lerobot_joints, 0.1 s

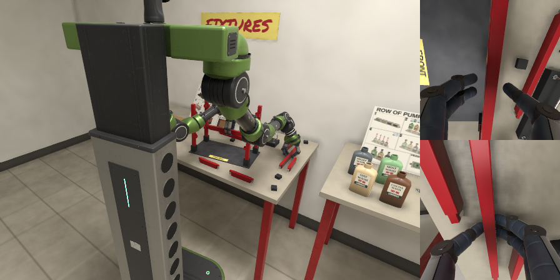R joints 9 41 49 -39 -81 -82, 724 -387 760, 20 0 -98, 16 99 3, 13, tips 0 -16 146, 12 14 147, -12 15 147. L joints -25 32 78 -18 -70 -156, 683 -20 852, 7 1 -100, 100 -2 7, 39, tips 0 29 146, 12 -28 146, -12 -28 146. Torso joints 542. Base. Camera -633 -518 1477, 81 39 -44, 44 -90 1
{"right_j1.pos": 8.9, "right_j2.pos": 40.6, "right_j3.pos": 49.0, "right_j4.pos": -38.9, "right_j5.pos": -80.9, "right_j6.pos": -81.7, "right_grip.pos": 10, "right_thumb_x.pos": 0.0, "right_thumb_y.pos": -15.8, "right_thumb_z.pos": 146.0, "right_index_x.pos": 11.5, "right_index_y.pos": 14.3, "right_index_z.pos": 147.3, "right_middle_x.pos": -11.5, "right_middle_y.pos": 14.6, "right_middle_z.pos": 146.8, "left_j1.pos": -25.2, "left_j2.pos": 32.3, "left_j3.pos": 78.2, "left_j4.pos": -18.3, "left_j5.pos": -69.8, "left_j6.pos": -156.4, "left_grip.pos": 31, "left_thumb_x.pos": 0.0, "left_thumb_y.pos": 29.0, "left_thumb_z.pos": 145.7, "left_index_x.pos": 11.5, "left_index_y.pos": -27.6, "left_index_z.pos": 146.3, "left_middle_x.pos": -11.5, "left_middle_y.pos": -27.6, "left_middle_z.pos": 146.2, "t1.pos": 541.5, "forward.pos": 0.0, "left.pos": 0.0, "turn_left.pos": 0.0}

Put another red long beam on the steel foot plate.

{"right_j1.pos": 8.9, "right_j2.pos": 40.4, "right_j3.pos": 49.8, "right_j4.pos": -38.9, "right_j5.pos": -81.3, "right_j6.pos": -82.0, "right_grip.pos": 0, "right_thumb_x.pos": 0.0, "right_thumb_y.pos": 11.0, "right_thumb_z.pos": 131.4, "right_index_x.pos": 11.5, "right_index_y.pos": -4.7, "right_index_z.pos": 137.8, "right_middle_x.pos": -11.5, "right_middle_y.pos": -3.5, "right_middle_z.pos": 138.3, "left_j1.pos": -25.2, "left_j2.pos": 32.3, "left_j3.pos": 78.3, "left_j4.pos": -18.3, "left_j5.pos": -69.9, "left_j6.pos": -156.4, "left_grip.pos": 31, "left_thumb_x.pos": 0.0, "left_thumb_y.pos": 29.1, "left_thumb_z.pos": 145.6, "left_index_x.pos": 11.5, "left_index_y.pos": -27.3, "left_index_z.pos": 146.2, "left_middle_x.pos": -11.5, "left_middle_y.pos": -27.2, "left_middle_z.pos": 146.1, "t1.pos": 541.5, "forward.pos": 0.0, "left.pos": 0.0, "turn_left.pos": 0.0}
